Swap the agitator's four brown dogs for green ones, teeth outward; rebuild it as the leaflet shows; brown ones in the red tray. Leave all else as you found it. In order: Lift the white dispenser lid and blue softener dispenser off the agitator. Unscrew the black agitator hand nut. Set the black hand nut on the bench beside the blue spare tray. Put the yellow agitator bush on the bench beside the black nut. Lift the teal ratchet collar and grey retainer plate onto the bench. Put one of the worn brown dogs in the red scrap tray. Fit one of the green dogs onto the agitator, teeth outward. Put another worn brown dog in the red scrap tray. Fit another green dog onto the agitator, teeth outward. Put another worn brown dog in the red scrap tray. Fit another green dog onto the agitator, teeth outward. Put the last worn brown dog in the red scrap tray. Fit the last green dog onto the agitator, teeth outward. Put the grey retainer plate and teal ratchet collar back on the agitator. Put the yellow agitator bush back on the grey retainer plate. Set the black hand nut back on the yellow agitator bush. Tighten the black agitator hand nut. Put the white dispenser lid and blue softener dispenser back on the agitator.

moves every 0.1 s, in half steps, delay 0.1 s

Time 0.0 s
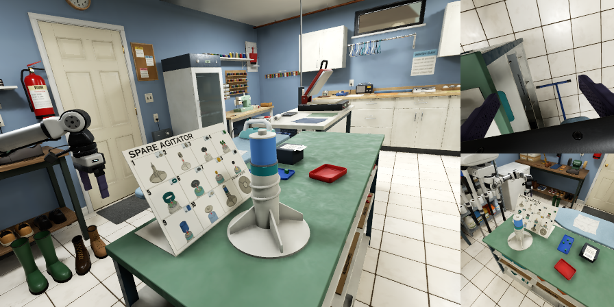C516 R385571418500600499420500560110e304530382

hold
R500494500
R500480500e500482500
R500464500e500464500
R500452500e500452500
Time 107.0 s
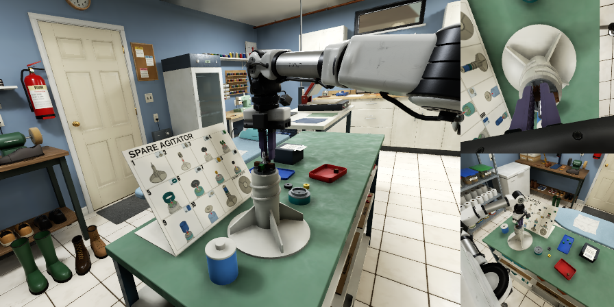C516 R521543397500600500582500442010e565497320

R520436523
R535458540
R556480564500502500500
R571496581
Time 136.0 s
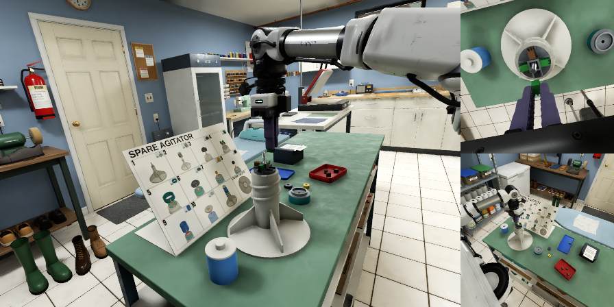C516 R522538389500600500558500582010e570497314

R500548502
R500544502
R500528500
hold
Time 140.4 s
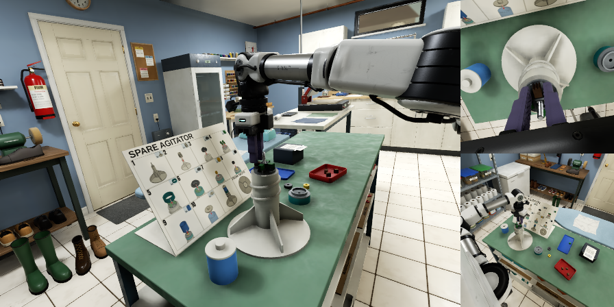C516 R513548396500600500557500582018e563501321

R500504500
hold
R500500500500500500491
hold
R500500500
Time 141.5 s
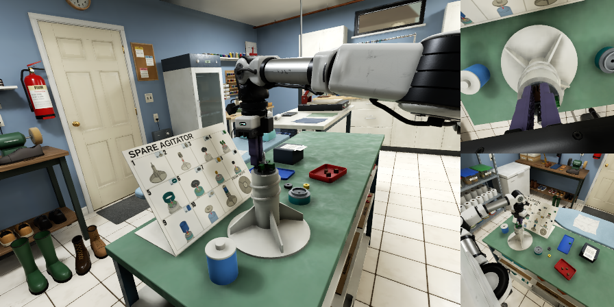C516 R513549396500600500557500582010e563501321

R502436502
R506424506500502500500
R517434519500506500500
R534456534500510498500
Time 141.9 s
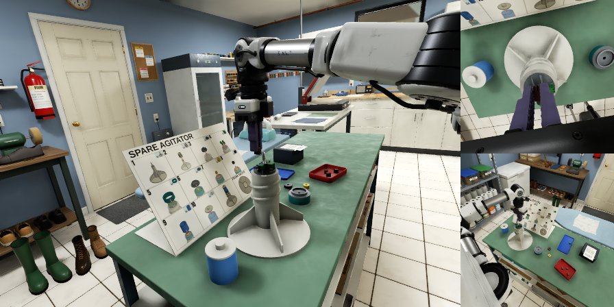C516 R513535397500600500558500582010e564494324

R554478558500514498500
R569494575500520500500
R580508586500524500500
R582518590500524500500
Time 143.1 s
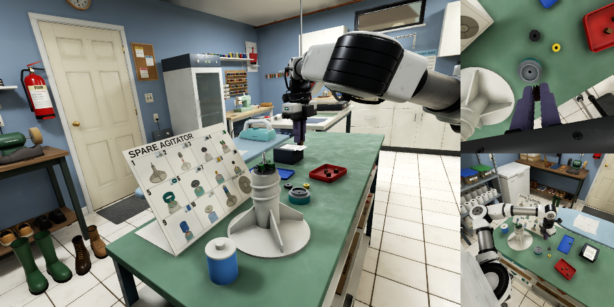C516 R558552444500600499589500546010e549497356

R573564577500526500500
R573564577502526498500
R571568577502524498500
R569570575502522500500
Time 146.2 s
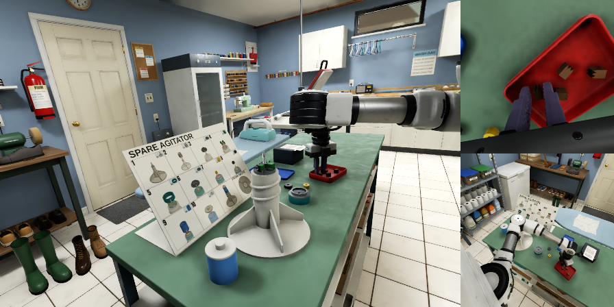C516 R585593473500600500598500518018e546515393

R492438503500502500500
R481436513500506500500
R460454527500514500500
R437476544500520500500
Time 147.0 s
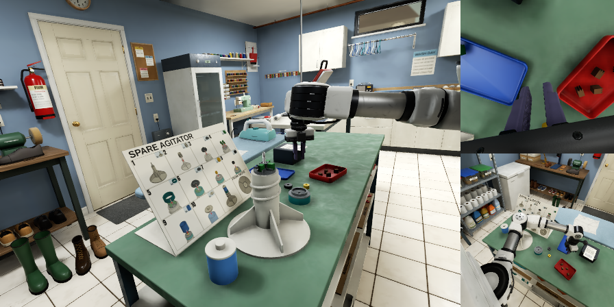C516 R564580487501600500600499495018e548511397

R397502571500532502500
R405504566500530502500
R422508553500526502500
R445518538500518502500
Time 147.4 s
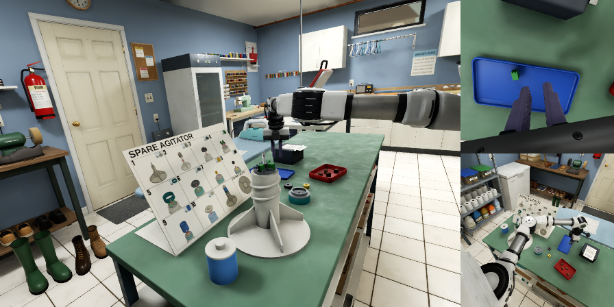C516 R542581503501600499596499471018e553516413

R468528522502510502500
R485530511
R494520504
R498506502500502500500
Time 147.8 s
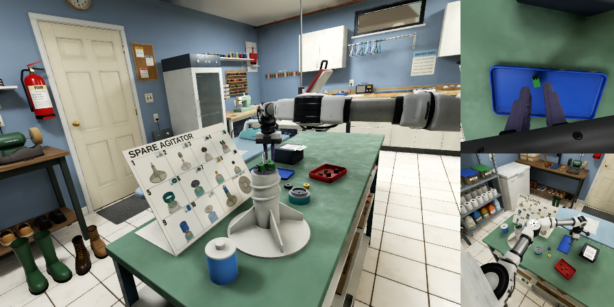C516 R538586506500600500594500466018e555519417

R500500500
R502500500500500500500
R500504500
R498516500500502500500
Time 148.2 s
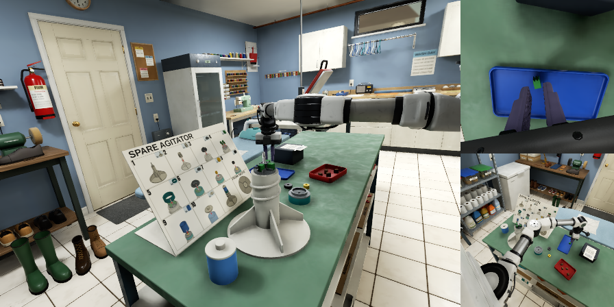C516 R538586506500600500594500466018e555519417

R498528500
R500536500
R500534500
R500526500
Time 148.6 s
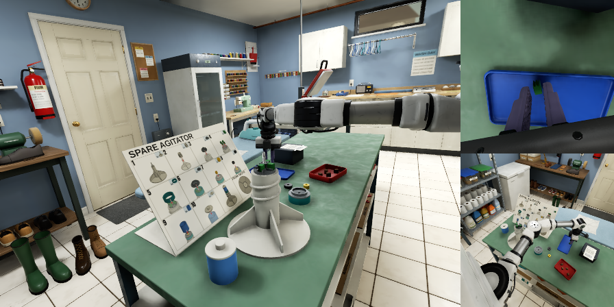C516 R538593506500600500594500465018e555523418

R500516500
R500508500
hold
R500500500500500500491
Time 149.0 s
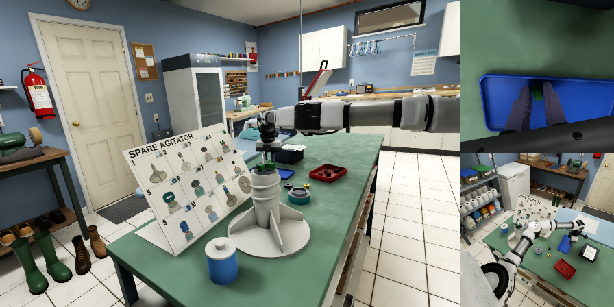C516 R538595506500600500594500465018e555524418

hold
hold
hold
R500500500500500500497
hold
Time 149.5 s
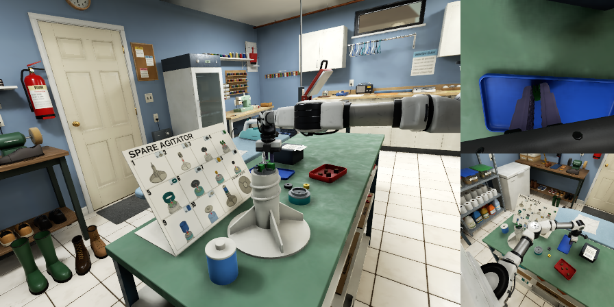C516 R538595506500600500594500465010e555524418

hold
R500480500
R500458498
R497432486500496500500
R492416469500490502500
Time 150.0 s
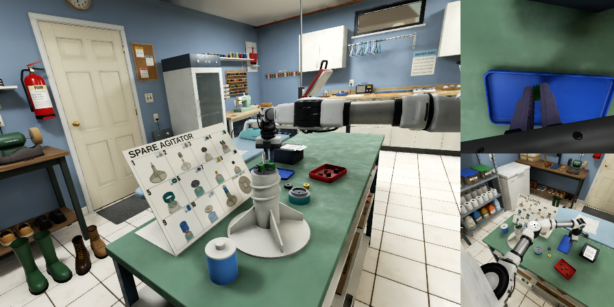C516 R538587505500600500594500466010e554520416

R486412443500478500500
R481418419500470500500
R477426402500466500500
R477430398500464500500
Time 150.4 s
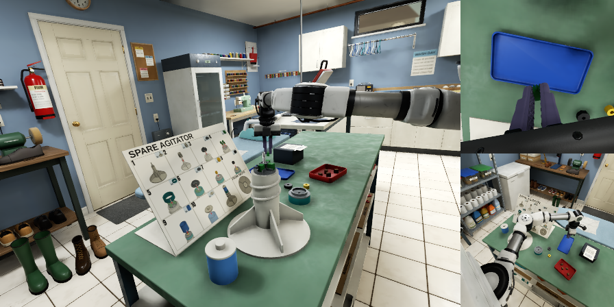C516 R534570490499600500599501484010e549509400

R475432396500462498500
R477434396498462498500
R475434396498462498500e496468406
R477432396500462500500e502466406
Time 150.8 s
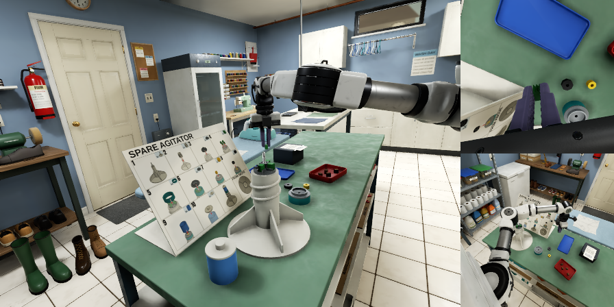C516 R529556468500600500599500511010e546501379

R475432394500462500500
R477432394498462498500
R477432396498462498500
R475434396500462500500
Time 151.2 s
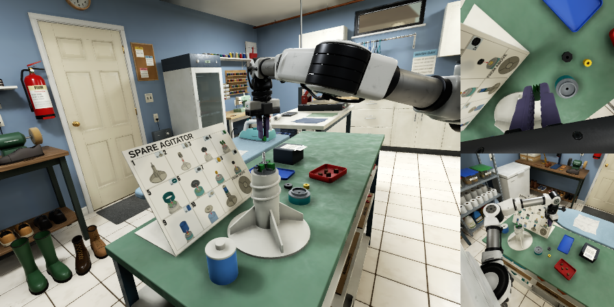C516 R524542447500600500593500537010e550493360

R473440392500462500500
R473448388498462498500
R474462386498462498500
R474476382500462500500
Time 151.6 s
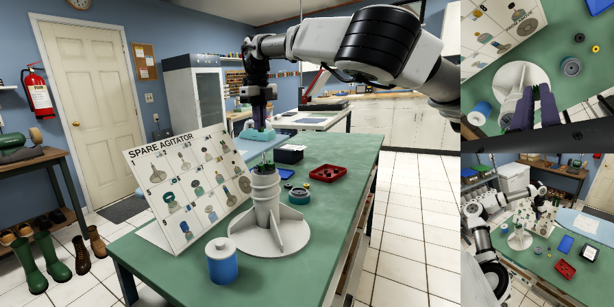C516 R519531424500600500579500561010e556487343

R474488382500464500500
R473498388500466500500
R480512410498472500500
R484524435498480500500
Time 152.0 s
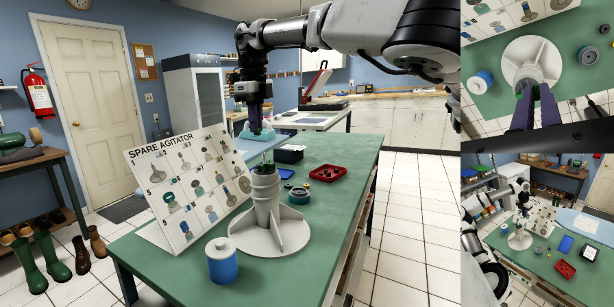C516 R514530401500600500562500578010e565487327

R490534463500490500500
R495538482500494500500
R498526494
hold
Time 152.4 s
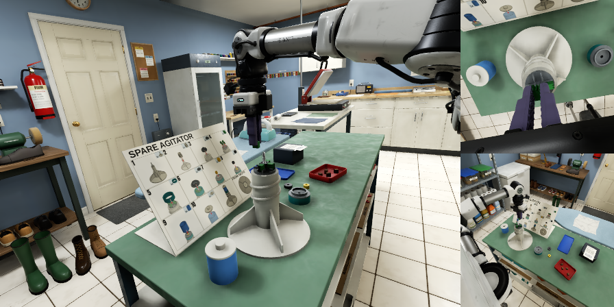C516 R512537396500600500558500582010e566489323

hold
hold
R502512500
R502524500
R500536500
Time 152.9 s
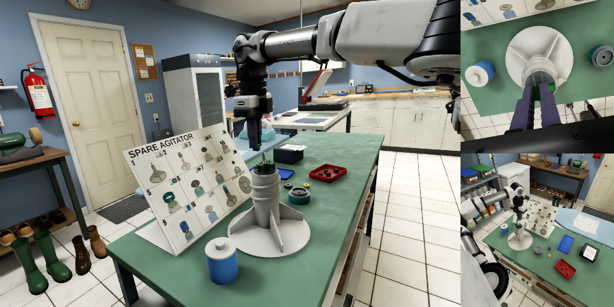C516 R513539396500600500558500582010e566490323

R500542500
R500538500
R502528500
R502516500
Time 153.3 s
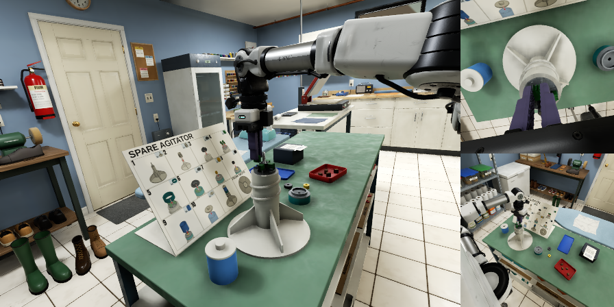C516 R513546396500600500558500582010e565494322

hold
hold
hold
R500504500
R500510498
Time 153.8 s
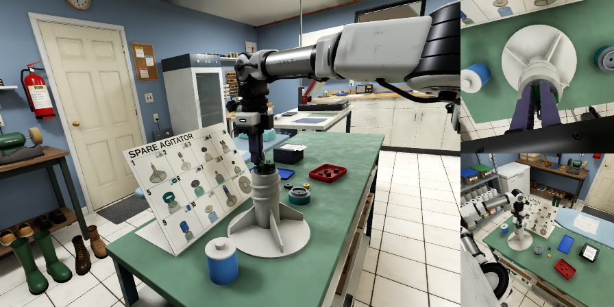C516 R513548396500600500558500582010e565494322

R500514498
R500512500
R500508500
R500504500
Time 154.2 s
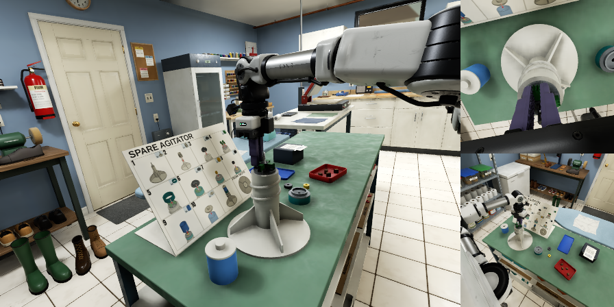C516 R513549396500600500558500582010e565495321

hold
hold
R500500500
hold
hold
hold
R500500500500500500508
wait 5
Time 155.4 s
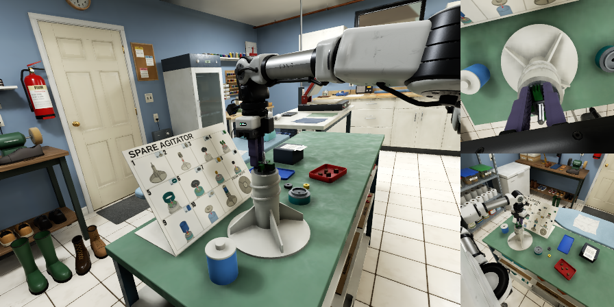C516 R513549396500600500558500582018e565495321

R500494500
R500478500
R502460502500500500503
R508444507500498500500
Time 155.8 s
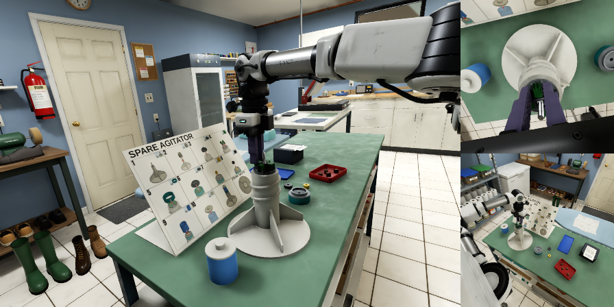C516 R513545396500600500558500582018e565493322

R519446517500492500513
R534464532500484500500
R553488548500474498530
R572506565500466500500e485506517
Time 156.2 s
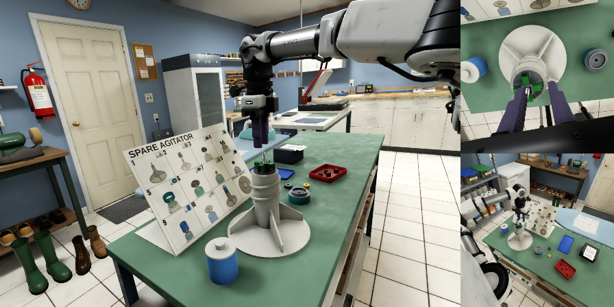C516 R520537402500600500548500588045e566487325

R583516576500460500521e478510525
R589522582502456500500e472516532
R589526580502456498518e471512540
R585538578502458498500e473506544
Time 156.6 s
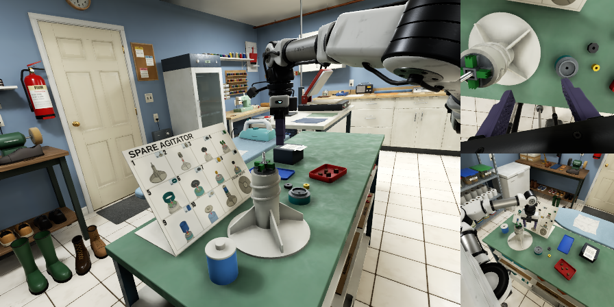C516 R535541416499600500524500597073e562489329

R574558567500464498508e475500546
R557580552500472500500e475510538
R538600535502482500500
R519614517502490500500
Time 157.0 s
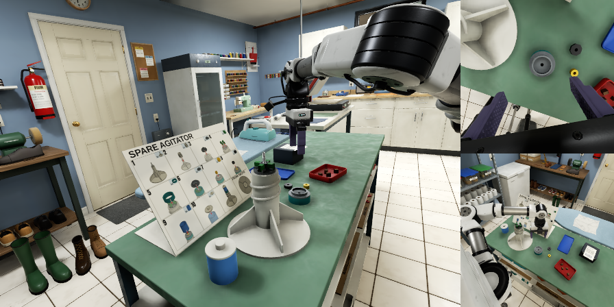C516 R549554429500600500500500600088e557490338

R506618506
R502610502
R500594500
R500568500
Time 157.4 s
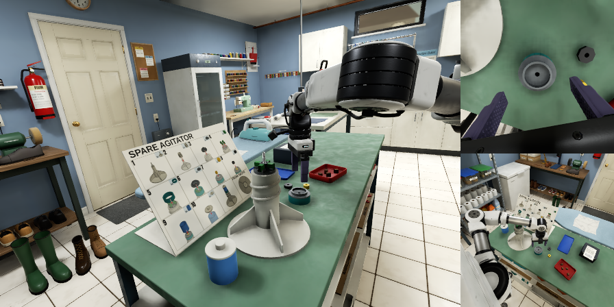C516 R551580430500600500497500600088e552502342

R500544500
R500520500
hold
hold
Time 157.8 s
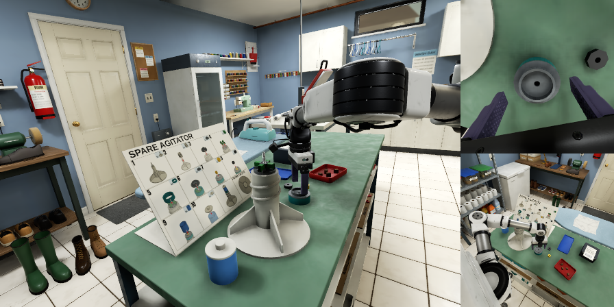C516 R551586430500600500497500600088e551505342

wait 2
R500514500
R500530500
R500542500
R500544502
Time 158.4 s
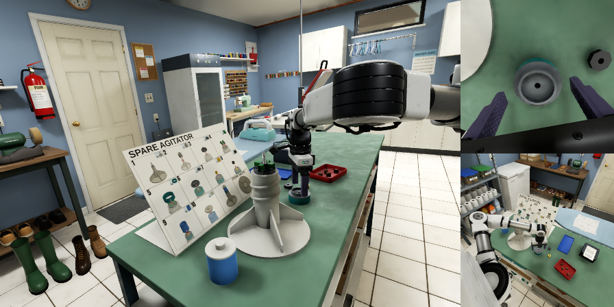C516 R551590430500600500498500600088e550507343

R500536502
R500524500
R500512500
hold
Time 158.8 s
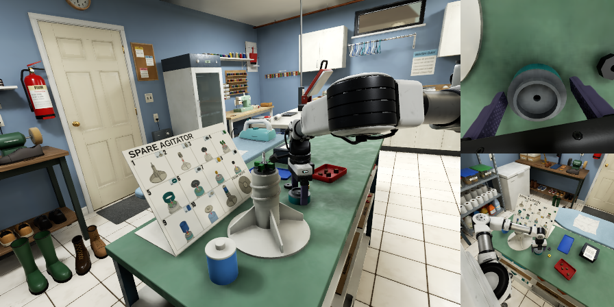C516 R551597430500600500498500600088e549510344

hold
R500500500500500500476
hold
hold
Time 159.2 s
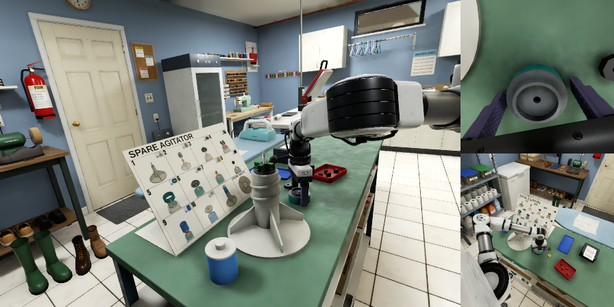C516 R551597430500600500498500600078e549510344

hold
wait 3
R500500500500500498490
hold
R500500500500500500500
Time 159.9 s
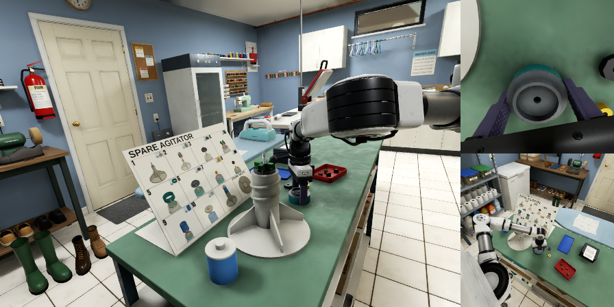C516 R551597430500600500497500600071e549511344

hold
hold
hold
R500480500
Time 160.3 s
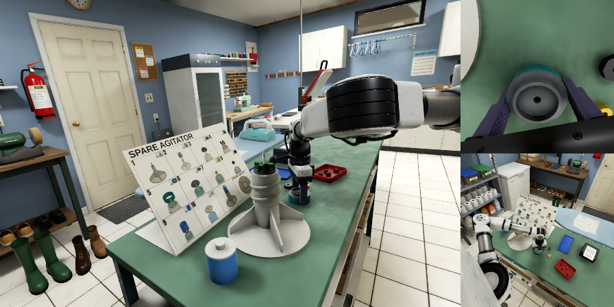C516 R551597430500600500498500600071e549510344

R500458500
R500428500e509470489
R500406498
R500388498
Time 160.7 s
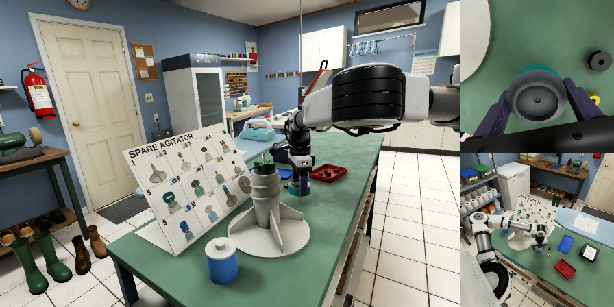C516 R551583430500600500498500600071e551504342

R500378500
R500374500
R496376496e521454491
R489384481e513490481
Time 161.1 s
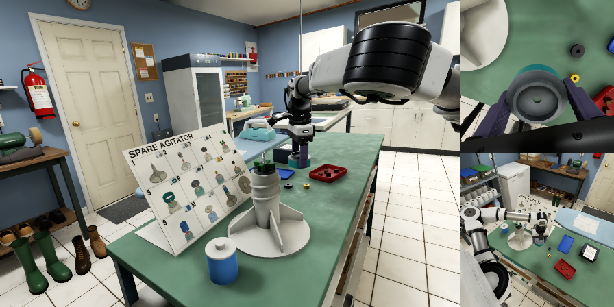C516 R551558430500600500498500600071e556492339

R476396462e516498469
R460418439e525496452
R447440418
R438462404
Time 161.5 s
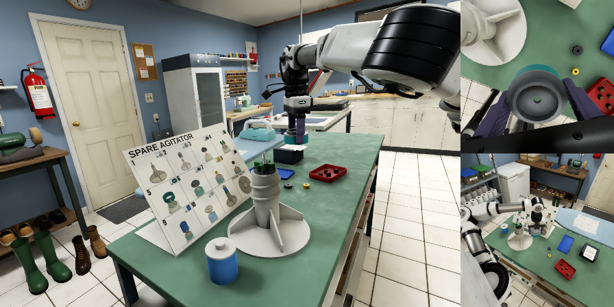C516 R543540418500600501498499600071e561492330

R435478399498500500500e544496437
R436488404e542498445
R446494414
R458498433
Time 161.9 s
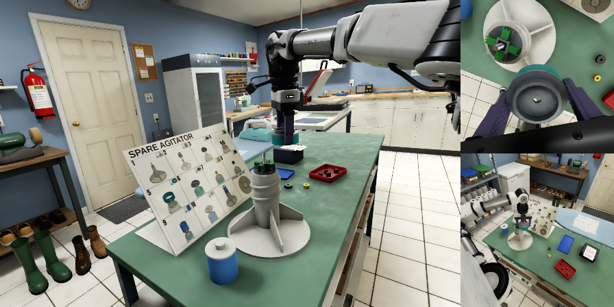C516 R531536399500600500498500600071e569493318

R471502454
R486502477
hold
R500500500
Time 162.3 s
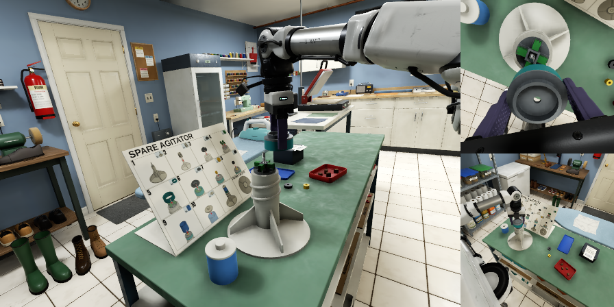C516 R527536393500600500498500600071e571494315

hold
R496500502
R482500501
R466502500
R456508499
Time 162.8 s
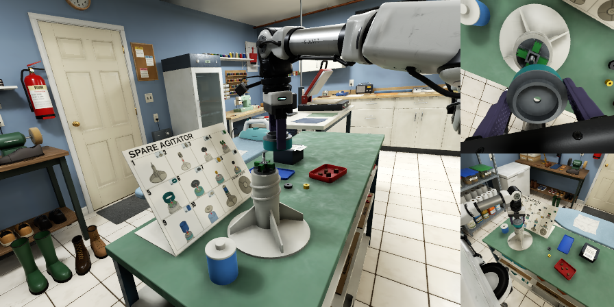C516 R524537393500600500498500600071e569494316

R458516499
R472528500
R488540501
R498538500
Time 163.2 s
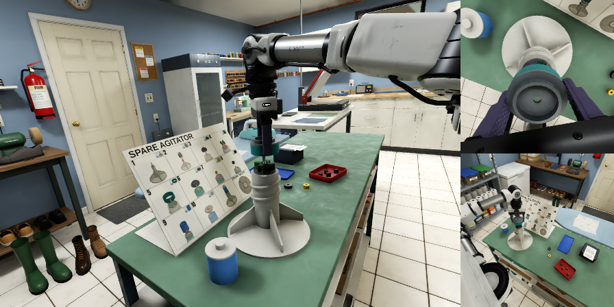C516 R517541393500600500498500600071e567497318

R500532500
R500528500
R500530500
R500524500
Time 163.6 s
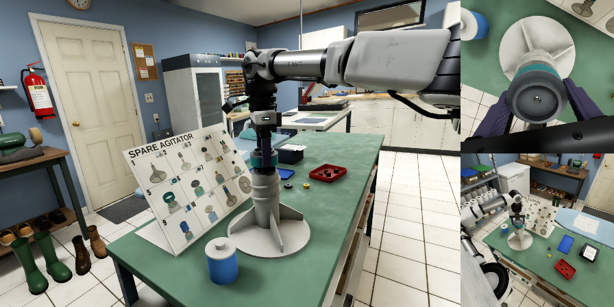C516 R517548393500600500498500600071e566500317

R500514500
R500510500
R500510500
hold
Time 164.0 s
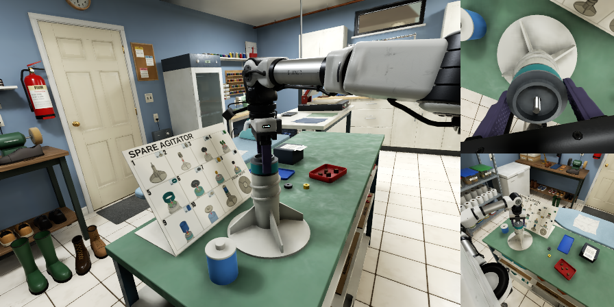C516 R517551393500600500498500600071e566501317

hold
R500502500500500500518
hold
hold
hold
